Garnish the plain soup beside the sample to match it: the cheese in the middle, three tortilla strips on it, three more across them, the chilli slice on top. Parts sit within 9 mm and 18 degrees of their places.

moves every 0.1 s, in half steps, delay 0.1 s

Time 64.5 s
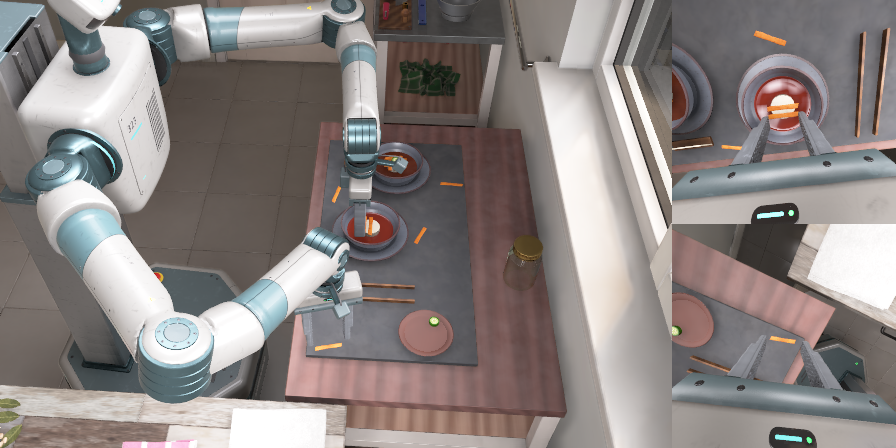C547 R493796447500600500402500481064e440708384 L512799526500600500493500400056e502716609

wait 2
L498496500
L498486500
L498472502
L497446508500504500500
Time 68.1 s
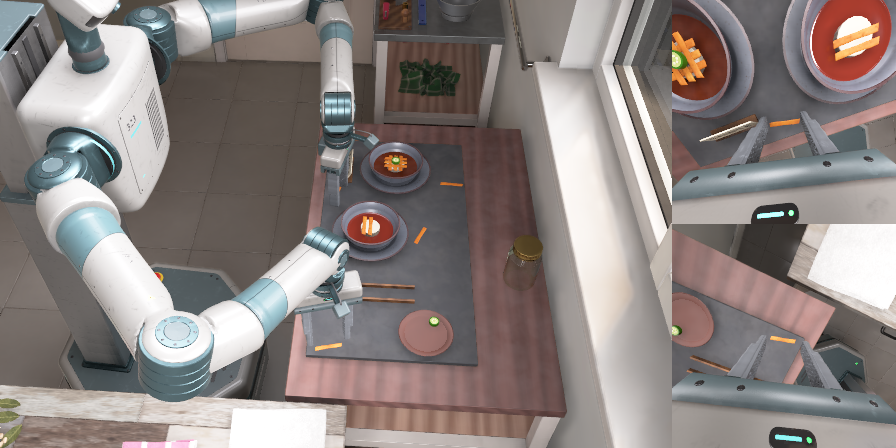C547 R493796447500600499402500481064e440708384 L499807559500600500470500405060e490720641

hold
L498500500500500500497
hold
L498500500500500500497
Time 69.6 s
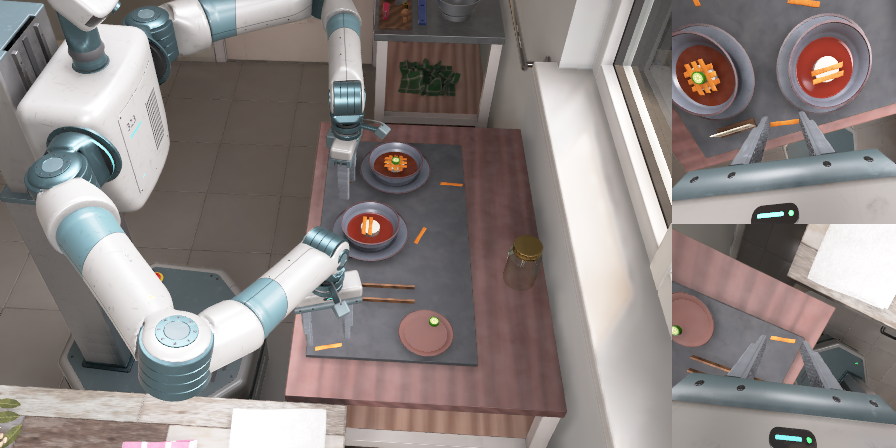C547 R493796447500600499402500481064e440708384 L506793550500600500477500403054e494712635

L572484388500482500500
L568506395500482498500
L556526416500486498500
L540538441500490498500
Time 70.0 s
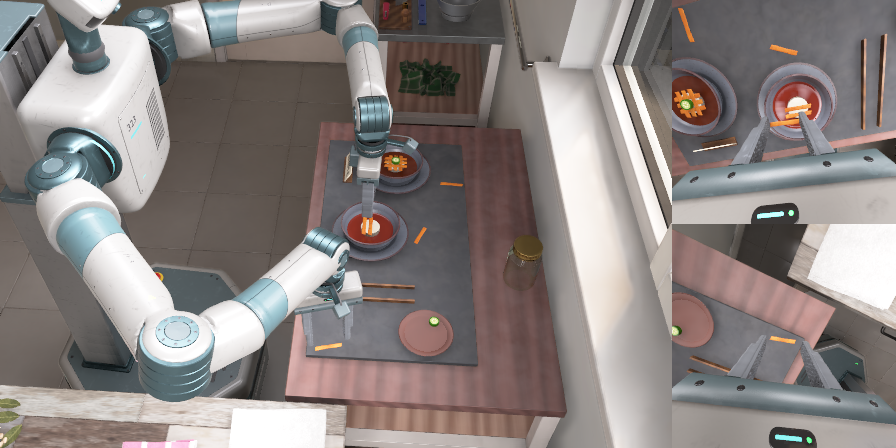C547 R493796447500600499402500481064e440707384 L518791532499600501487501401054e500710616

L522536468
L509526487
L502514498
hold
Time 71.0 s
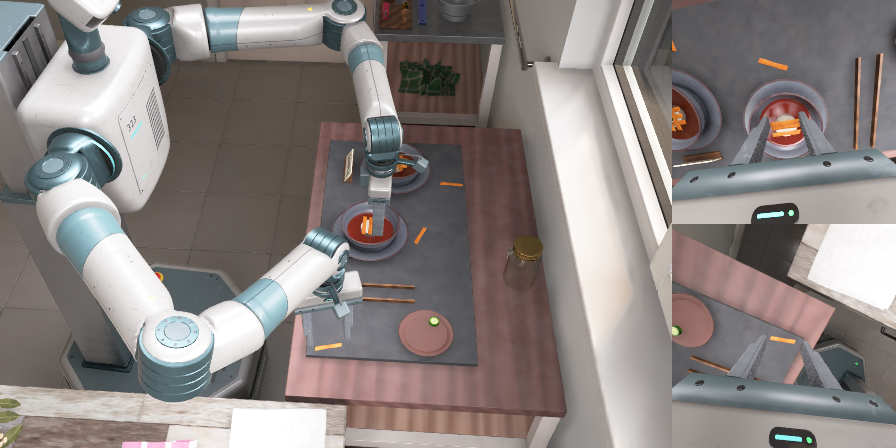C547 R493796447500600500402500481064e440707384 L522797526500600501490501400054e502715607

L500510502
L500508500
hold
L500502502498500500508
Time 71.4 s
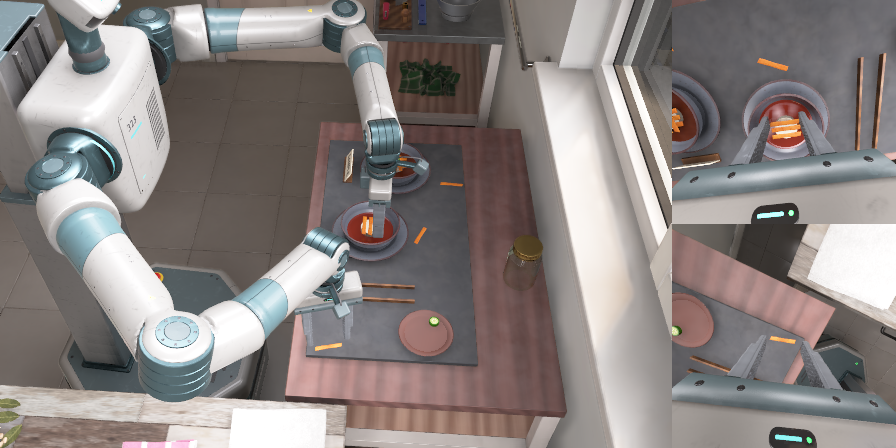C547 R493796447500600500402500481064e440707384 L522799526500600501490500400054e502716607

L498500502
hold
hold
L498496502
L498488502
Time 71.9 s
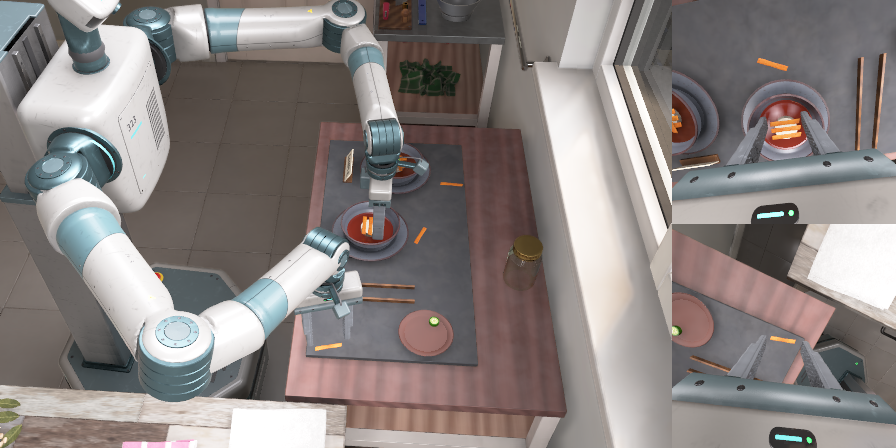C547 R493796447500600500402500481064e440707384 L522800526500600500490500400062e502717607

L500476502
L510458501500506500500
L524448500500514500500
L552452498500526500500e505474482
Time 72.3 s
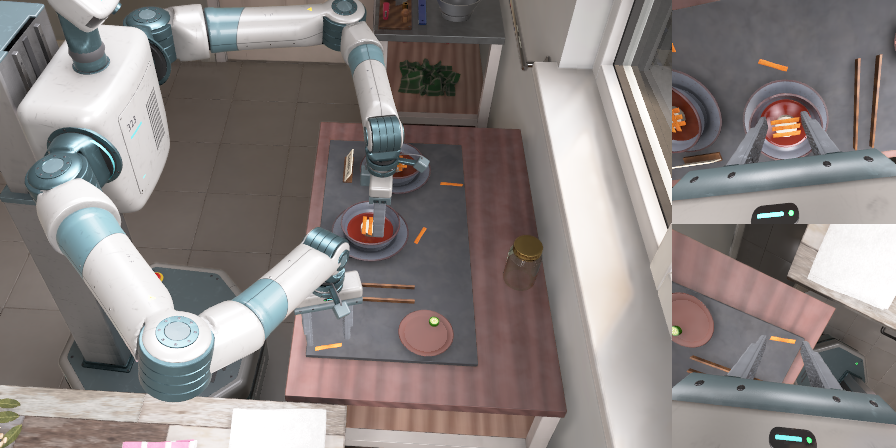C547 R493796447500600500402500481064e440707384 L523797526500600500490500401062e502715607

L578466498500536500500e506484469
L596490497500542498500e507498455
L600508496500542498500e506510449
L588522497500536498500e504524452
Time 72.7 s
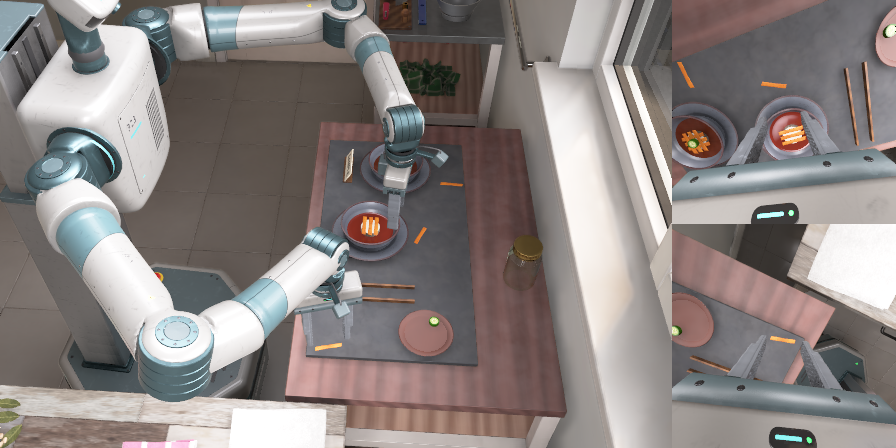C547 R493796447500600499402500481064e440707384 L534790525499600500472500404062e503712604

L568528499500528498500e503528458
R498498502 L542526501500518498500e502524470
L522520502
L508512503500504498500
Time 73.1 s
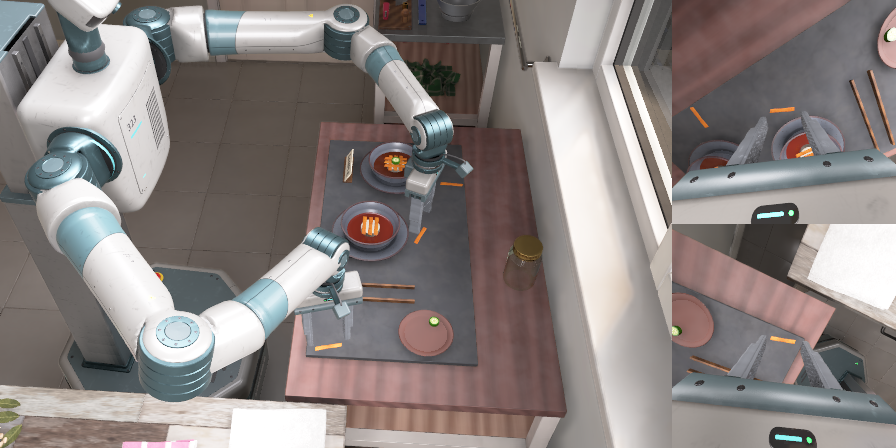C547 R493796447500600500402500481064e440707384 L547794524499600500455500411062e503715597

hold
hold
L498500500
hold
hold
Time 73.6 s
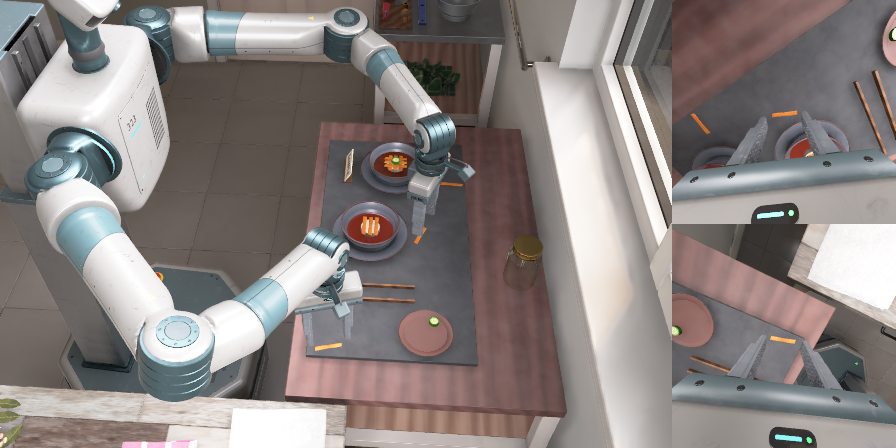C547 R493796447500600500402500481064e440707384 L548796525500600500453500411062e503716596

hold
L498510502
L498524502
L498546502
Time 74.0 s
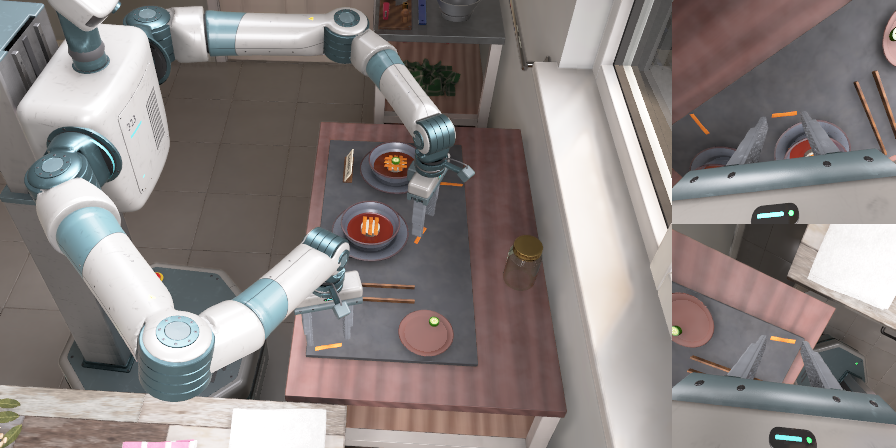C547 R493796447500600500402500481064e440707384 L548797524500600500454500411062e503716596

L498556500
L498552500
L498536502
L498518502
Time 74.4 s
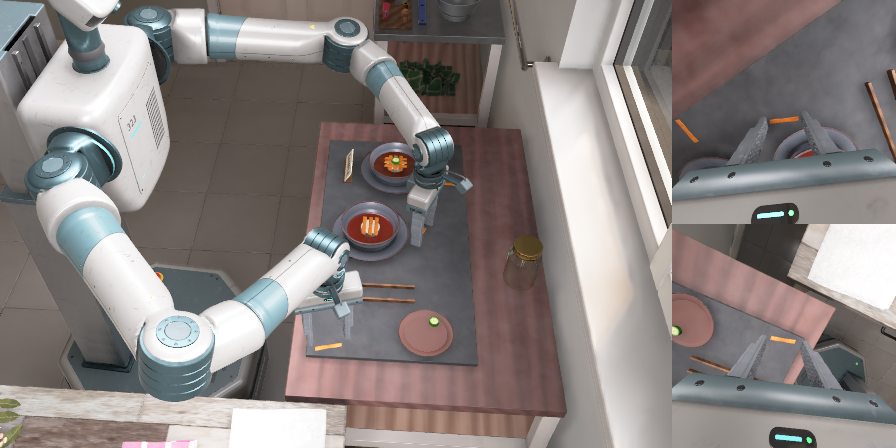C547 R493796447500600500402500481064e440707384 L548806524500600500453500411062e503721595

hold
hold
L498500502500500500497
hold
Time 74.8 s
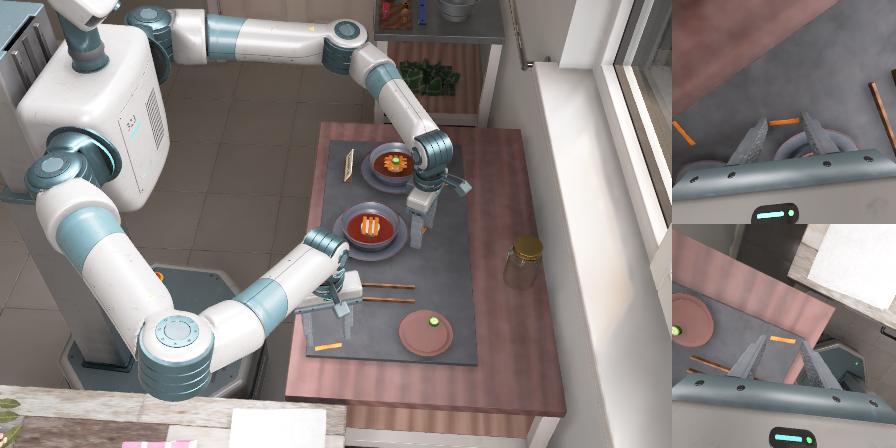C547 R493796447500600500402500481064e440707384 L548807524500600500453500412062e503723595

L498500502500500500497
hold
L498500502500500500497
hold
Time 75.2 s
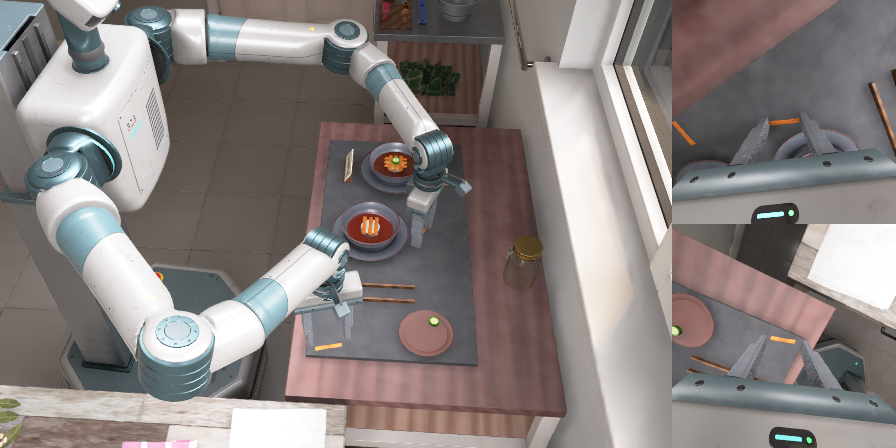C547 R493796447500600500402500481064e440707384 L548807524500600500453500412055e503723595

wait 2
L498490502
L498476502500502500497
L496458502500510500500
L494444502500520500500e502466504
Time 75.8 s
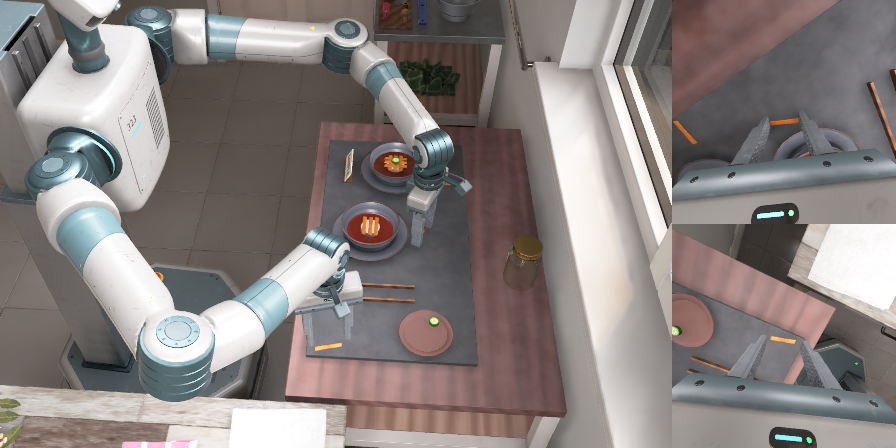C547 R493796447500600500402500481064e440707384 L548806524500600500453500412054e503722595

L488440503500532500500
L484440503500540500500
L474442502500546500500
L468444502500548500500
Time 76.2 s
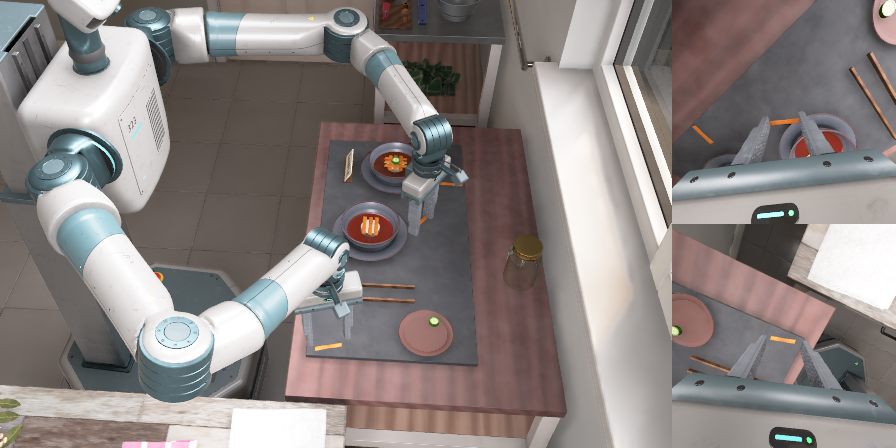C547 R493796447500600500402500481064e440708384 L546796524500600500437500422054e503716597

L458452503500550500500
L452458504500548502500
L446468502500550502500e497478518
L442476502500548502500
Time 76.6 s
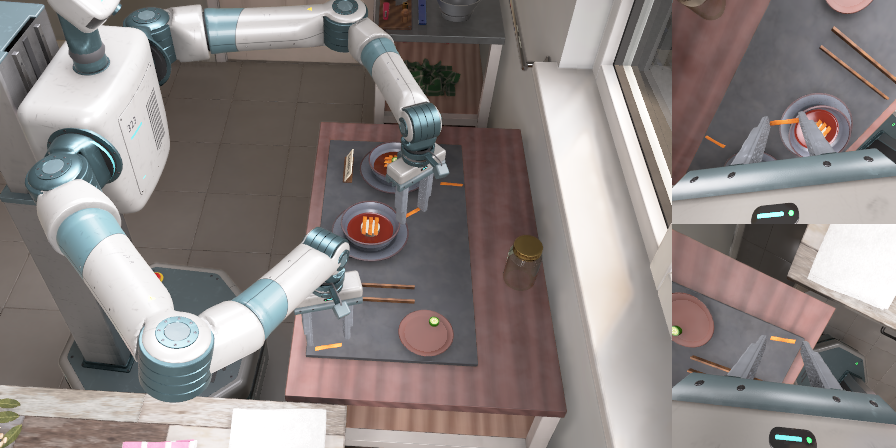C547 R493796447500600500402500481064e440707384 L540788524500600500418500443054e503712601

L438486503500550500500
L436496503500548500500
L436508505500550500500
L438516505500548502500
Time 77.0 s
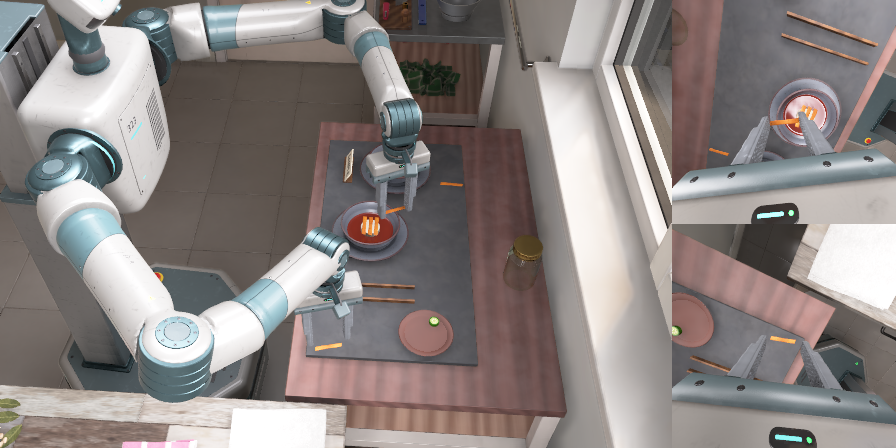C547 R493796447500600500402500481064e440708384 L530786525501600500405501469054e502709605

L444524504500548502500
L450530502500546502500
L460536503500540500500
L468538502500530500500
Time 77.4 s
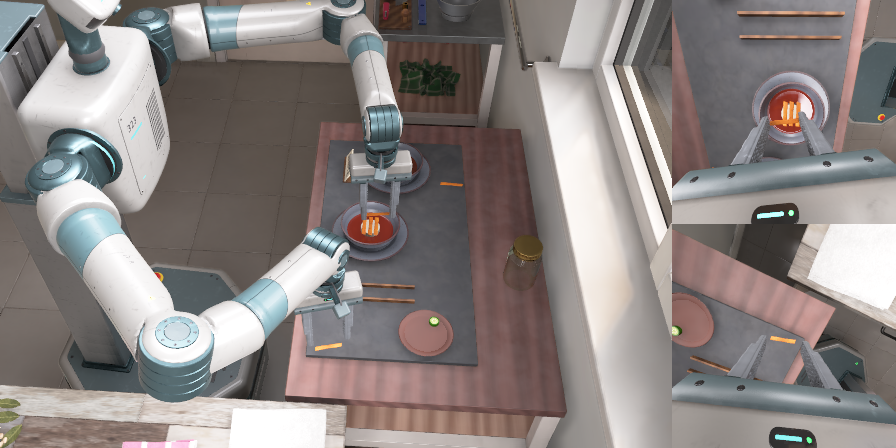C547 R493796447500600500402500481064e440708384 L521791525500600500400500496054e502711607

L480534502500520500500
L490524501
L496512500
L498506502
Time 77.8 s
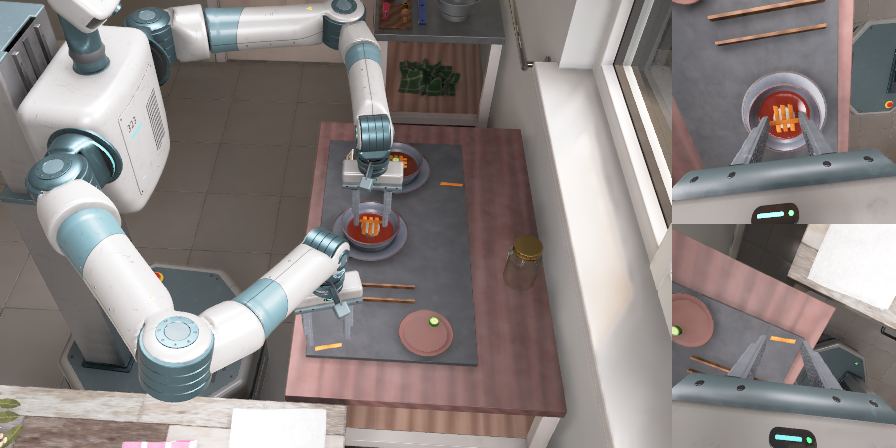C547 R493796447500600500402500481064e440708384 L518796525500600500400500508054e502715607

hold
hold
hold
R498506502 L498504504
R498514502 L498508504
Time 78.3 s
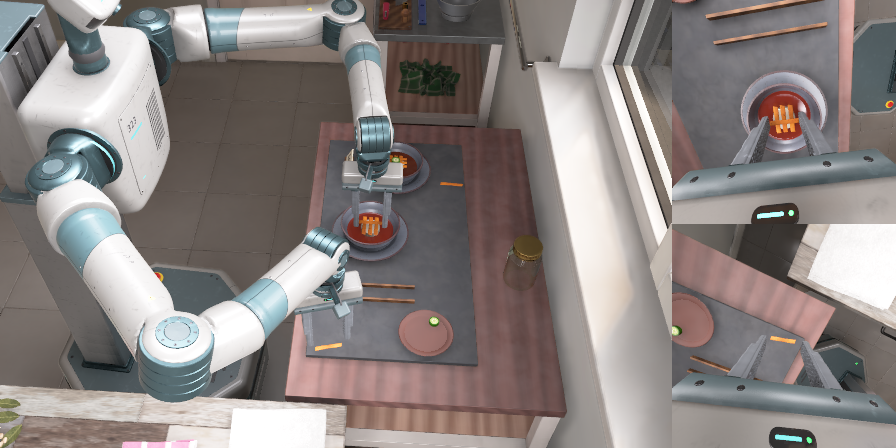C547 R493796447500600500402500481064e440708384 L517797525500600500400500508054e502716607

R498532502 L498510506
R498544502 L498508504
R498550500 Le500496500
R498544500500500500500 L498502502498500500509
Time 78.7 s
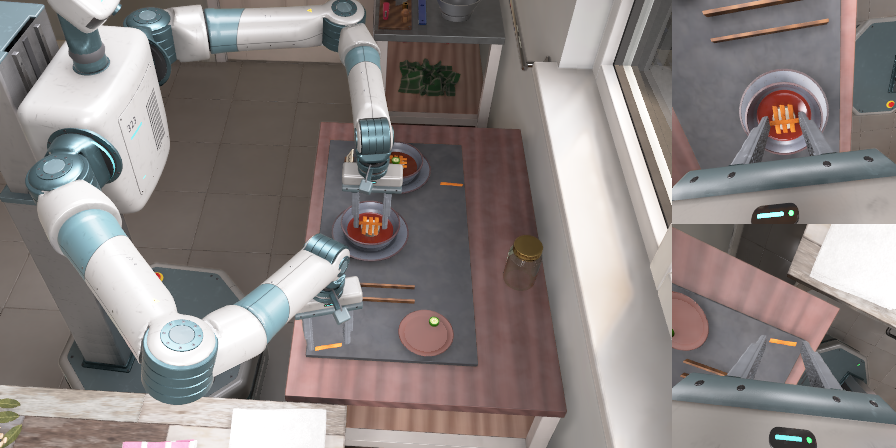C547 R493802447500600500402500481064e441710384 L518799526500600500400500508054e502717608

R500532500
R498520502 L498498502
hold
R498502502
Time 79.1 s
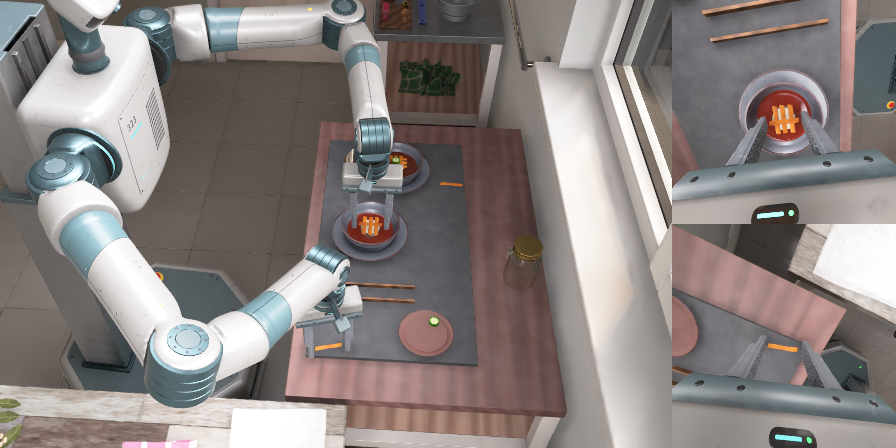C547 R493807447500600500402500481064e441713385 L517799526500600500400500508063e502716608

L498488500
L502476504
L513460513
L532452526
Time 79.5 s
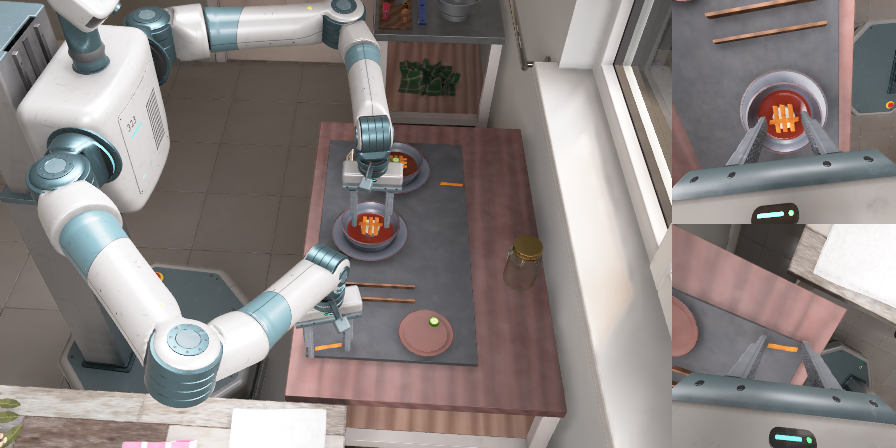C547 R493807447500600500402500481064e441714385 L518797526500600500400500508063e502715608

L558454546
L581462562500502500500
L598474577
L605482582
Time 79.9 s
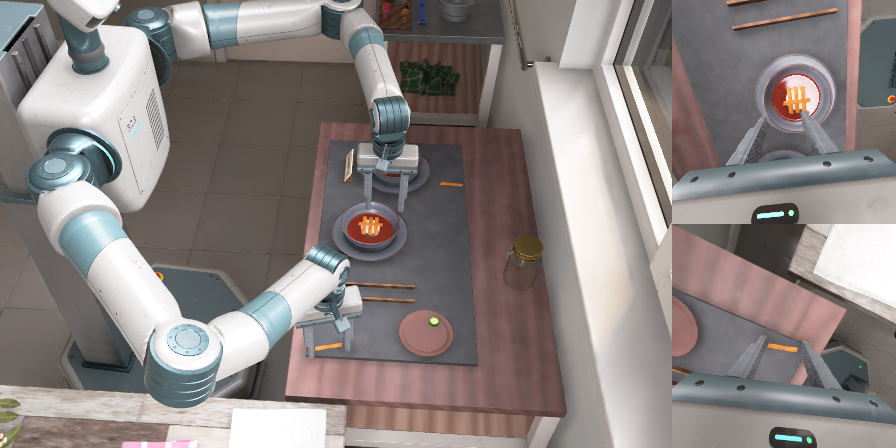C547 R493807447500600500402500481064e441714385 L528790533500600500400500508063e501712613

L609490584500502500500
L609496586e497502514
L609504586500502498500e499504508
L607510584502502498500
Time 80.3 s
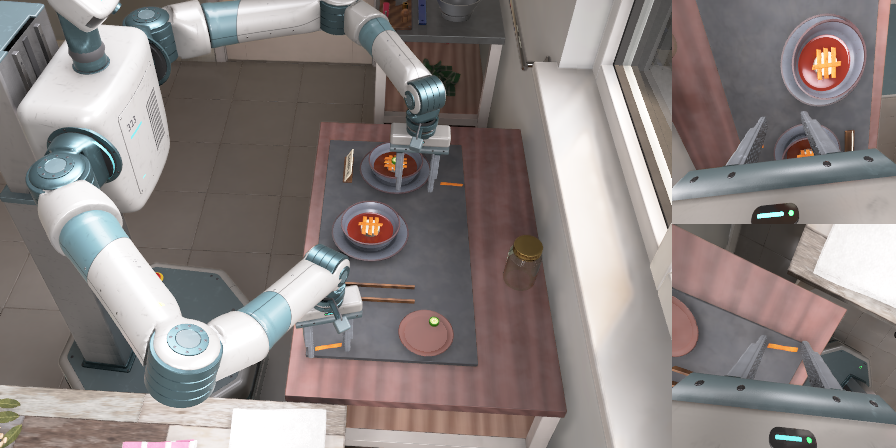C547 R493807447500600500402500481064e441714385 L546788547499600499400499509063e500712618

L605518582
L598522577502502498500
L581528564
L562528549
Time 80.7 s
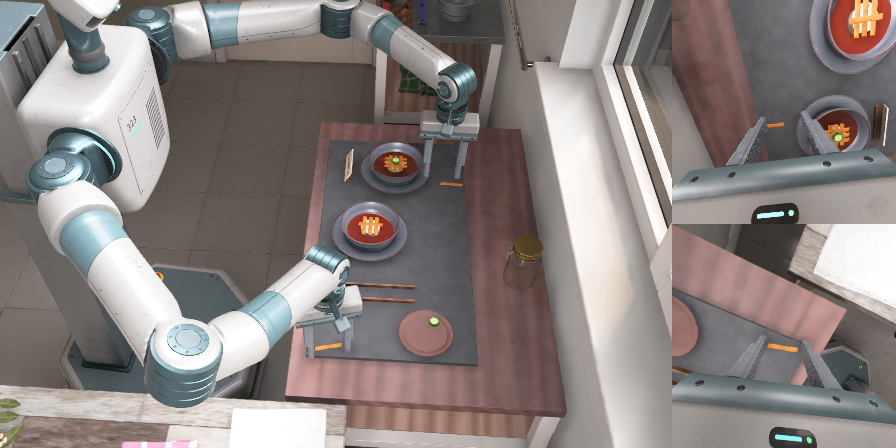C547 R493807447500600500402500481064e441714385 L564791561499600500401499510063e500713617

L536524529
L519520515
hold
L502506500
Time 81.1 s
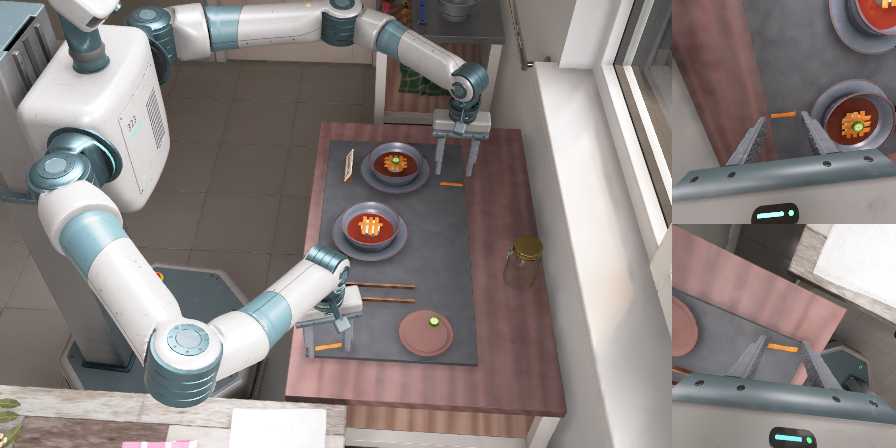C547 R493807447500600500402500481064e441713385 L570796566499600500401499511063e501717614

hold
L498500500
hold
hold
R498500502500500500497
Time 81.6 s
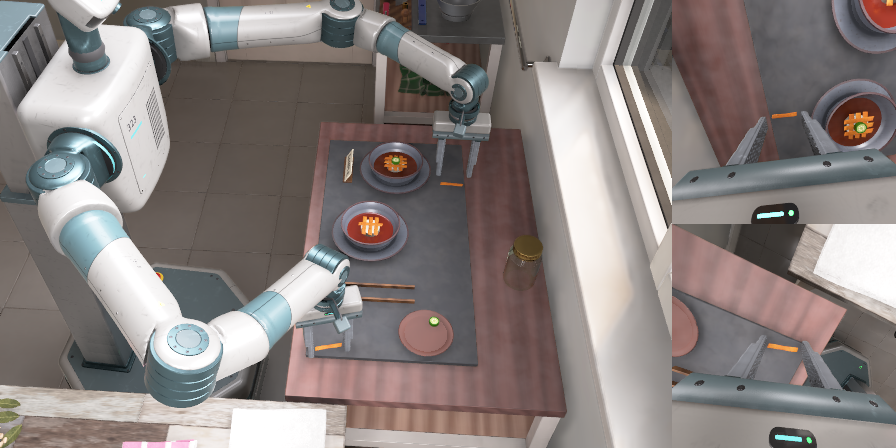C547 R493807447500600500402500481064e441713385 L571796566500600500401500511063e501717613

R498498502
R498498502500500500497
hold
R498498500500500500497
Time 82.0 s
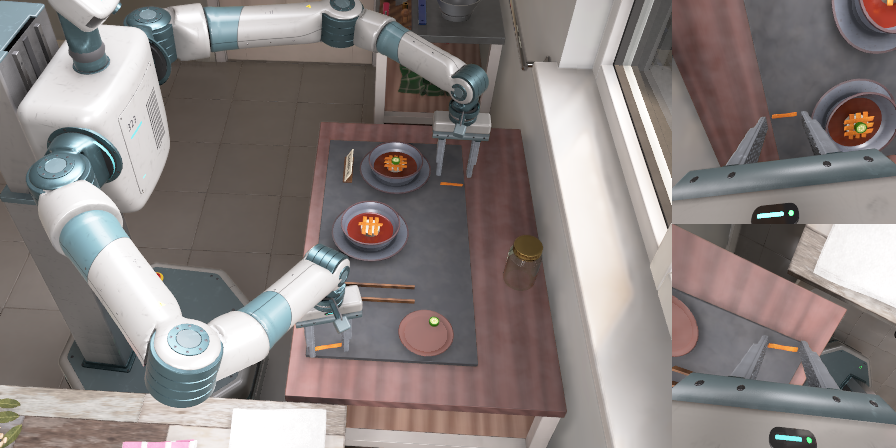C547 R493807447500600500402500481059e441714385 L571796566500600500401500511063e501717613

hold
R498498500500500500497
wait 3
R498486502
R500472504
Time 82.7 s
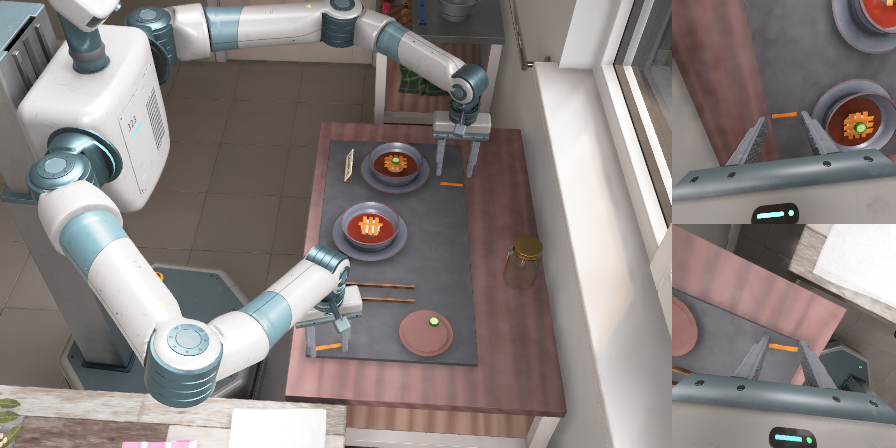C547 R493807447500600500402500481054e441714385 L571796566500600500401500511063e501717614

R505446518500502500500
R511428535500504500500
R521420567500508500500
R529424594500510500500
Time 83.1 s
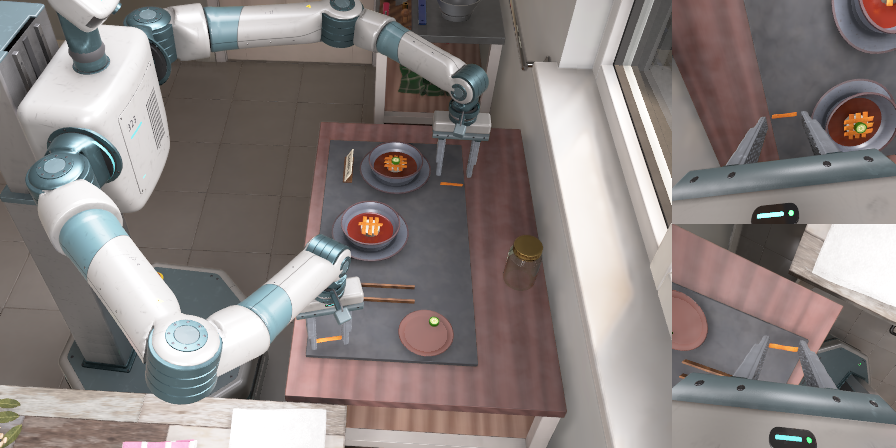C547 R494801449500600500402500482054e442710385 L571796566500600500401500511063e501717614

R535436618500512500500e586464580
R540450627500514500500
R540462633500514500500
R540472635500514500500
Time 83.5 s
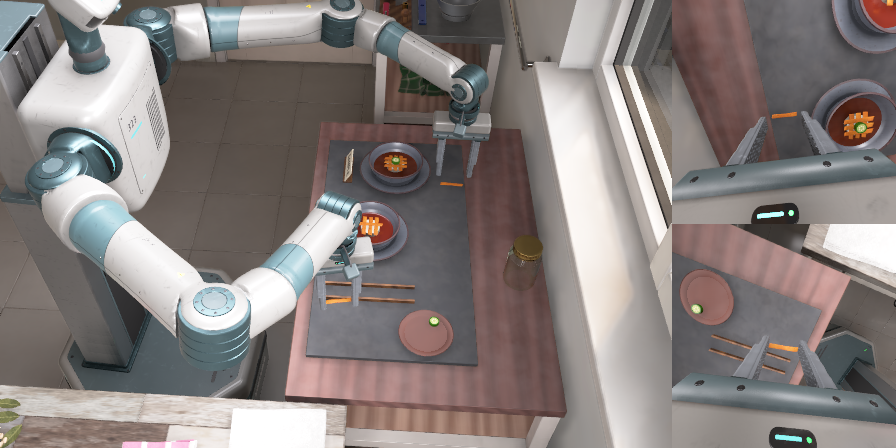C547 R499789467500600500401500489054e455704396 L571796566500600500401500510063e501717614

R542480635500514500500
R543488637502514500500e577498616
R543498637502514500500
R542506635502512498500
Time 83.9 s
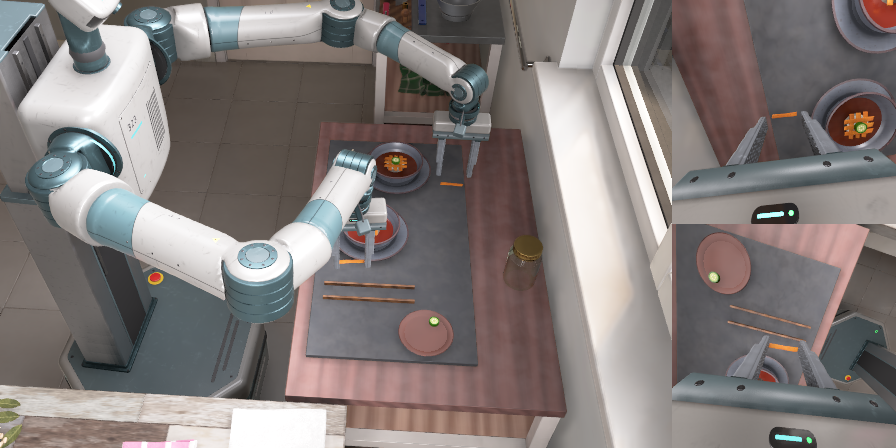C547 R507786489499600499400499497054e469703415 L571796566500600500401500511063e501717614

R540520631500512498500
R537532622500512498500
R530544598502510498500
R521548571502506498500
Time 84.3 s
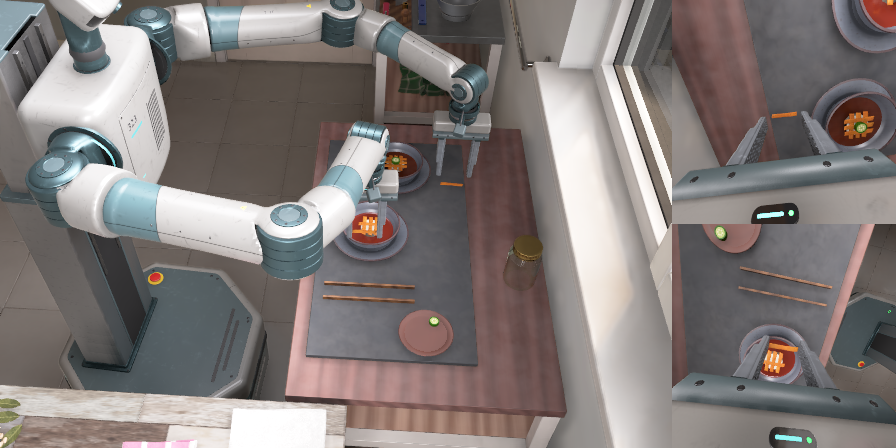C547 R514788512499600499400499505054e479705436 L571796566500600500401500511063e501717614

R511542537
R505528516
R500514504
R498506500
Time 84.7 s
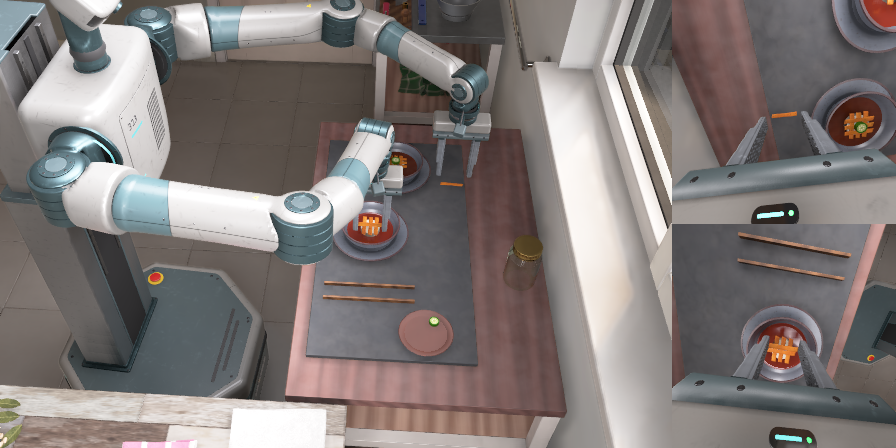C547 R517796521499600500400499507054e482710445 L571796566500600500401500511063e501717614

hold
hold
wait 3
R498504498 L499500508
R498508498 L499504516
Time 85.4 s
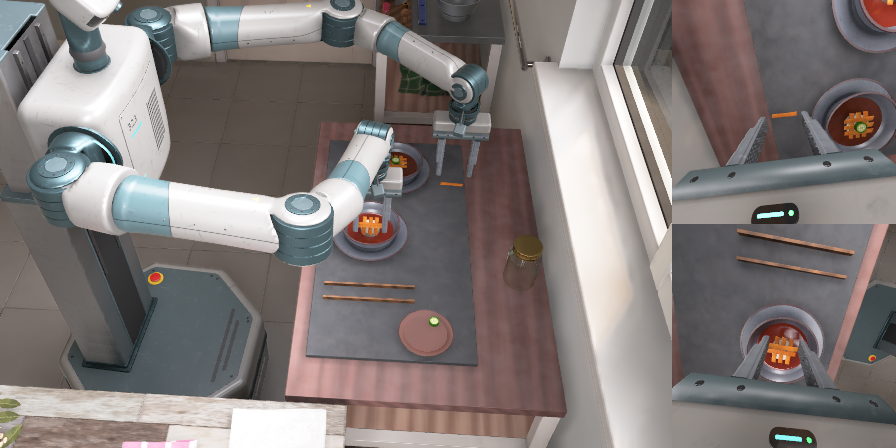C547 R517797521500600500400500507054e482711445 L571796566500600500401500510063e501717614

R498510498 L500518522
R498508500 L500536520
L497548514
R498502498500502500508 L496552506500502500500e499528488
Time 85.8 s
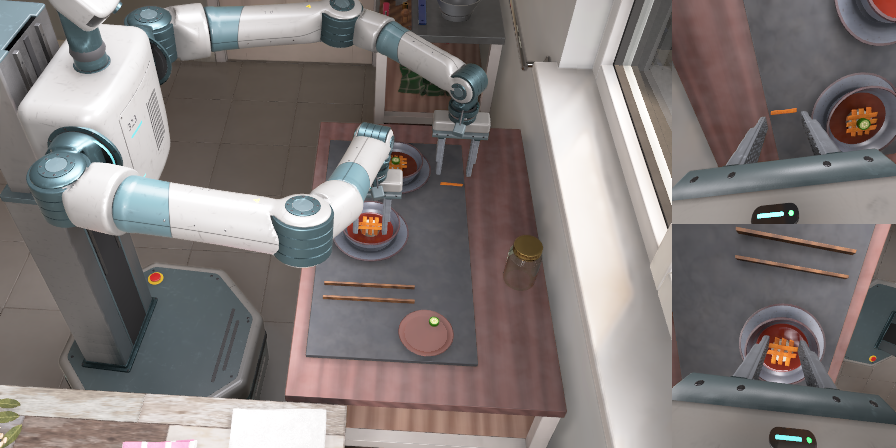C547 R517798521500600500400500507054e482712446 L571799569500600500401500510063e500719615

R498500498 L498540500
L498528498
hold
L498504500
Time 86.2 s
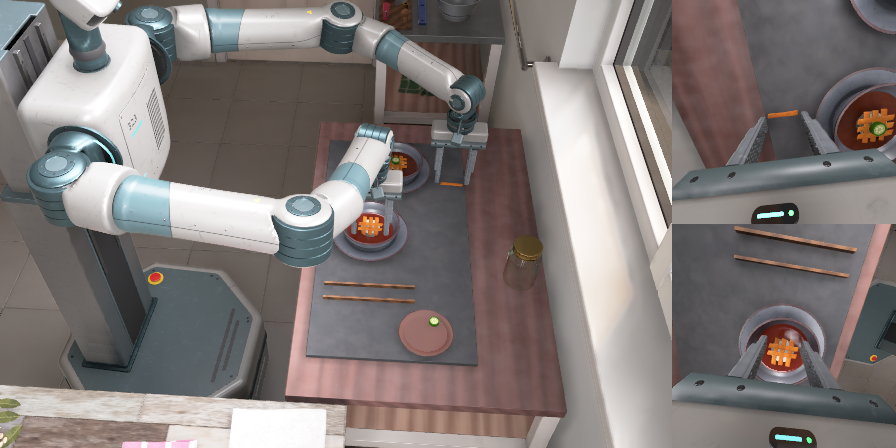C547 R517799521500600500400500508062e482712446 L571807570499600500401499511063e500723614

hold
L498502500500500500497
hold
L496502500500500500497
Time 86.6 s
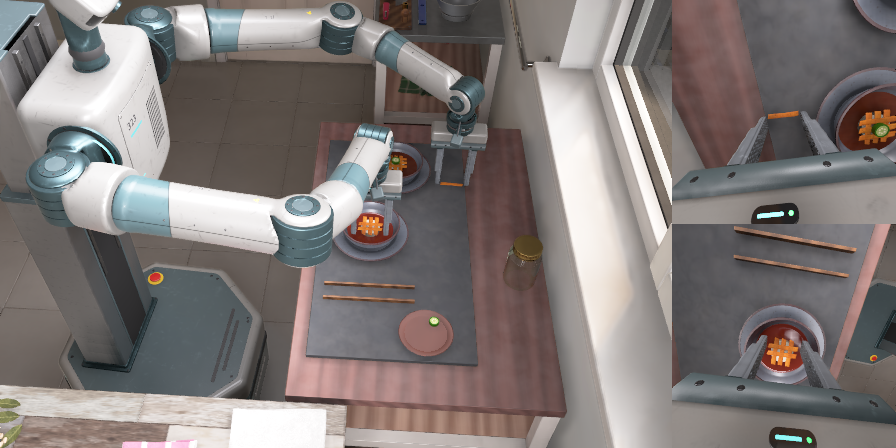C547 R517799521500600500400500508062e482712446 L571807570500600500401500511060e500723614

hold
L496502500500500500497
hold
L496502500500500500497
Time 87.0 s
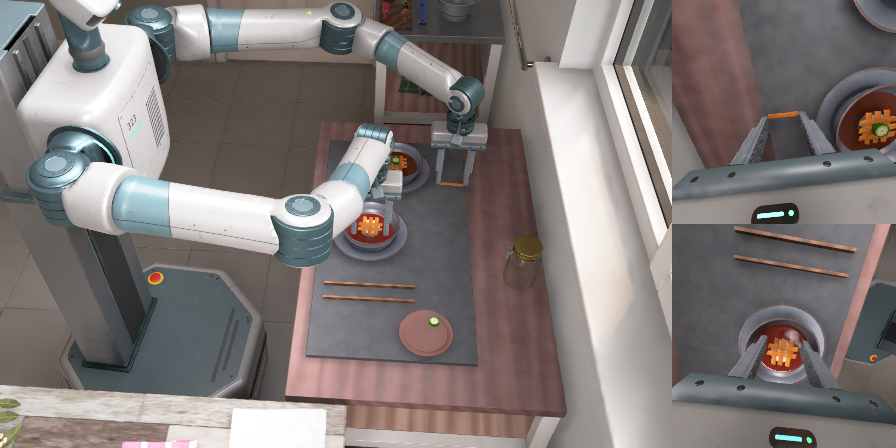C547 R517799521500600500400500508062e482712446 L571807570500600500401500511055e500723614

hold
R500496498
R498486498
R500474496500500500497
R507454483500502500496
R517442465500508500497
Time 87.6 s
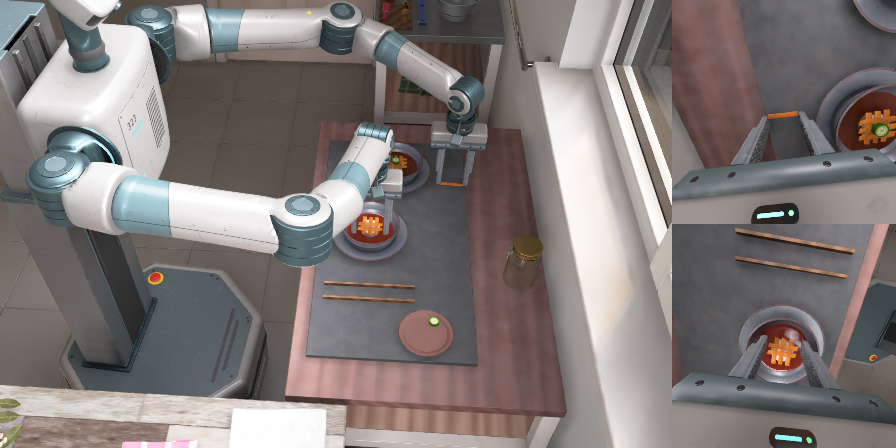C547 R517797521500600500400500508059e482711445 L571807570500600500401500511054e500723615

R533440433500518500500
R545452406500528500497
R555468385500534500500
R561482377500536500497e475490436
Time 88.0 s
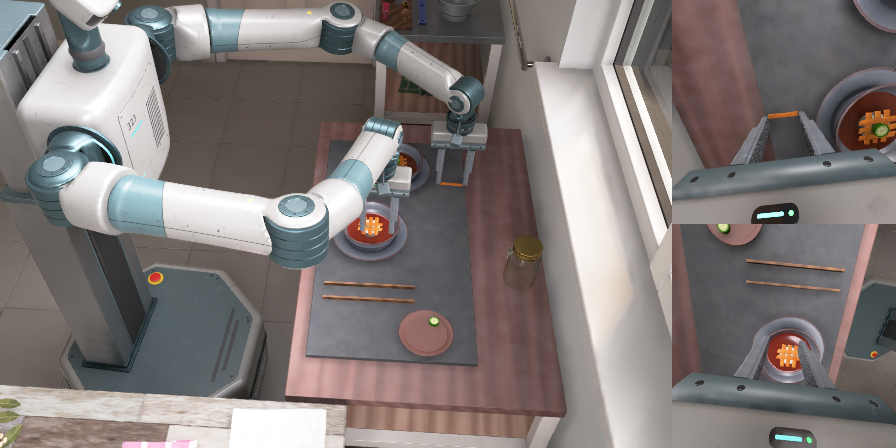C547 R522788512500600500401500516053e480706439 L571807570500600500401500511054e500723615

R561492375500536500500
R563500375500534498497
R563508375500534498500
R563516375500536498497
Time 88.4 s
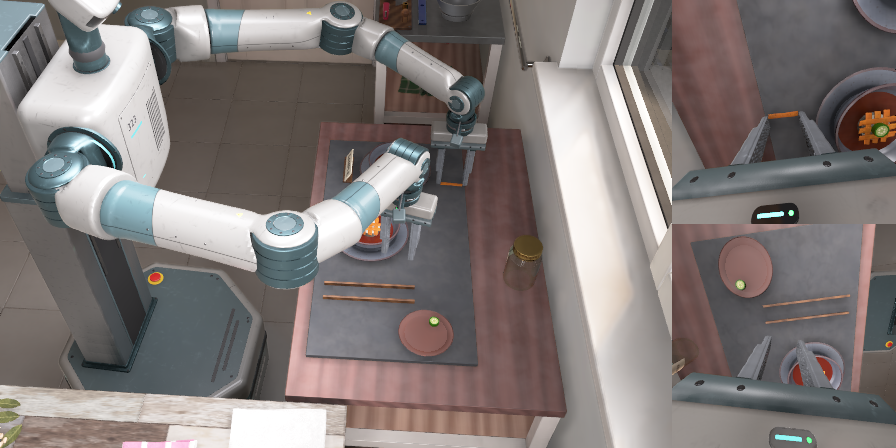C547 R532786491500600500407500536047e476705428 L571807570500600500401500511054e500723615

R561524379498536500500
R555530385498534500497
R545534404498526500500
R535532427500516498497
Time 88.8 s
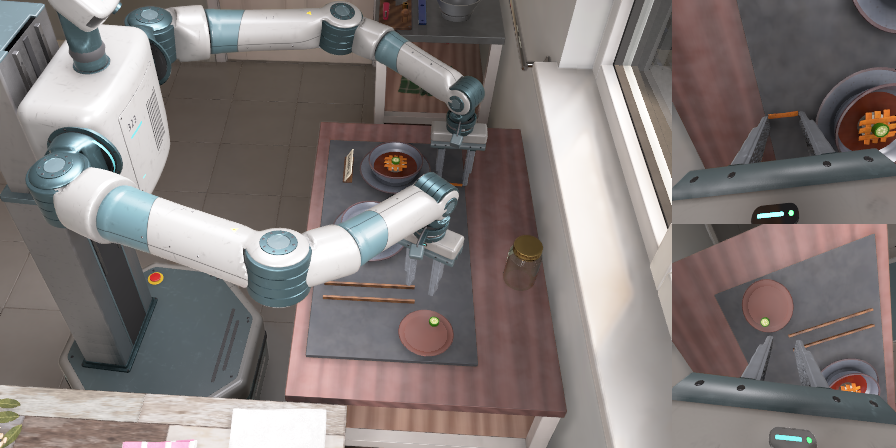C547 R543790471499600500416499555041e474708423 L571807570500600500401500511054e500723615

R521528456500508498500
R510520479500502498497
R504512494
hold
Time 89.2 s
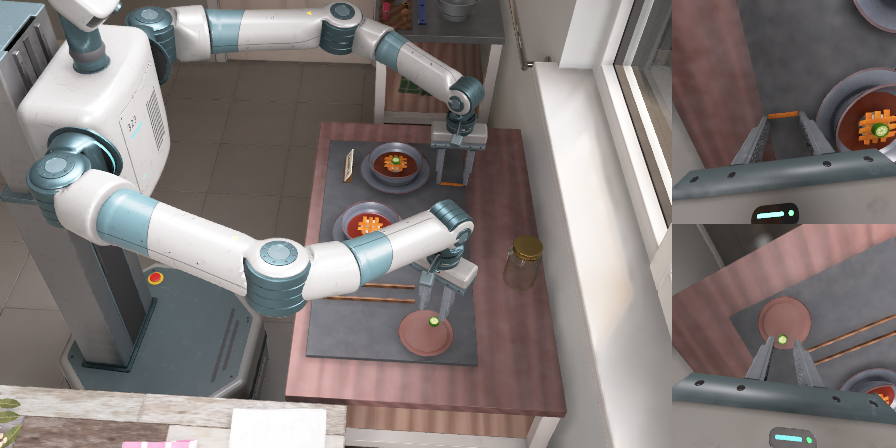C547 R548795461500600501421499561035e473712422 L571807570500600500401500511054e500723615

hold
hold
L498490500
L496474498
L485446491
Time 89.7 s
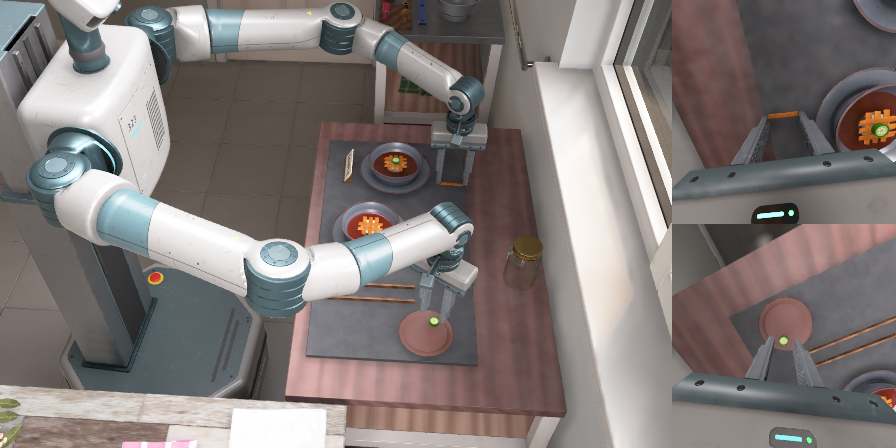C547 R548796461500600500420500560035e473713422 L571807570500600500401500511054e500723615

L468424480500498500500
L443414462e496450524
L420418444e496448524
Re507498510 L401432431500498500500
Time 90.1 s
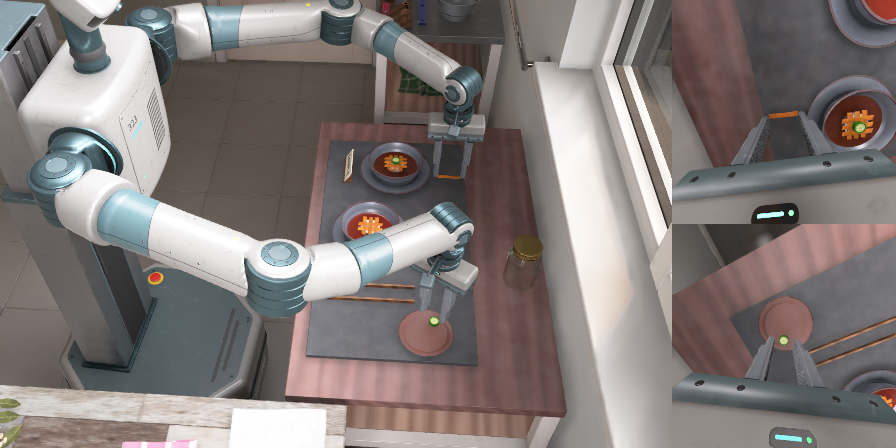C547 R548796461500600500420500560035e473713422 L567797567500600500401500511054e499717619

L388448424500498502500
L384462421
L381474419500498502500
L379488415
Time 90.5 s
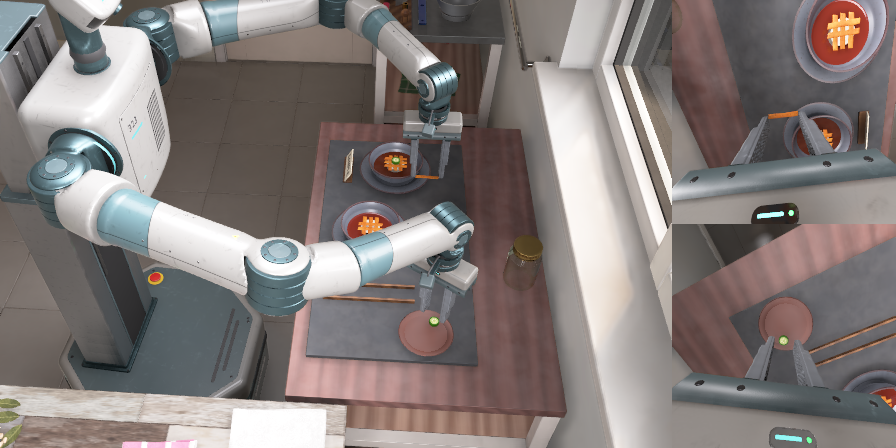C547 R548796461500600500420500561035e473712422 L550787555501600500400501510054e498710623

L379500415500498502500
L381516419498498502500
L390532426
L411546441498498502500
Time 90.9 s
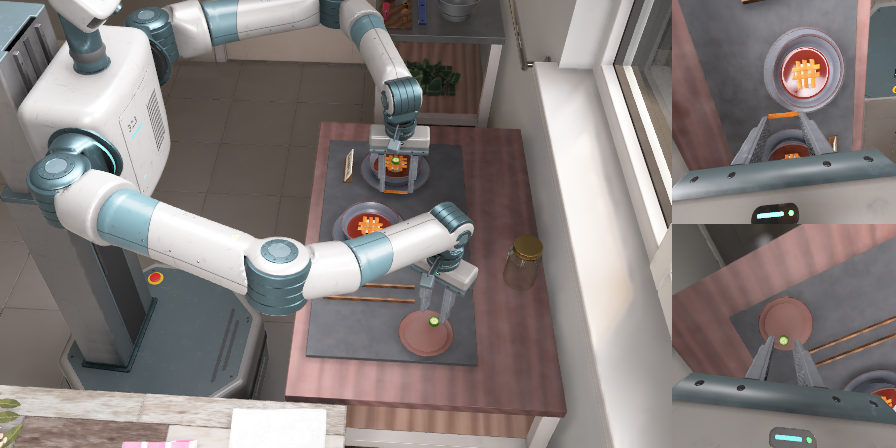C547 R548796461500600500420500560035e473712422 L531787541501600500400501509054e499709620

L437550457e508528469
Re502508506 L466542477
R498498500 L483530489
hold
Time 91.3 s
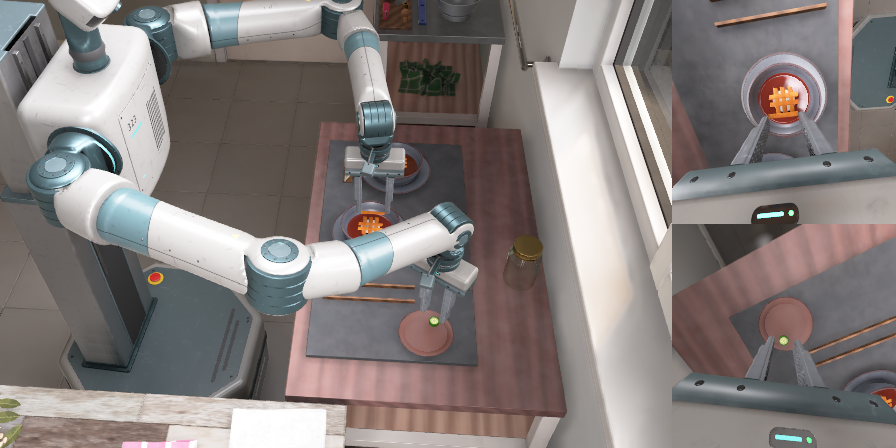C547 R548796461500600500420500560035e473711422 L519795533500600500400500508054e500713615

L498506500
hold
hold
hold
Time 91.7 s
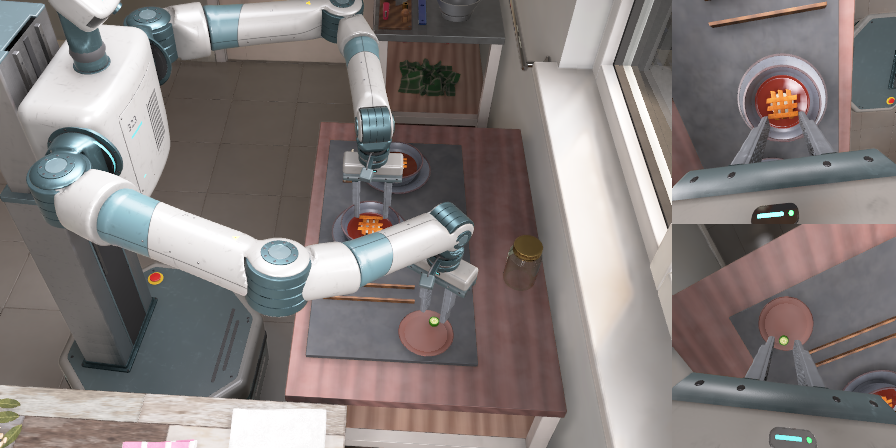C547 R548796461500600500420500560035e473712422 L518797532500600500400500508054e501715615

R498508500500500500497 L498504500
R496522500498500500496 L496508500
R496538500498498500497 L496510500
R496548500 L498508500
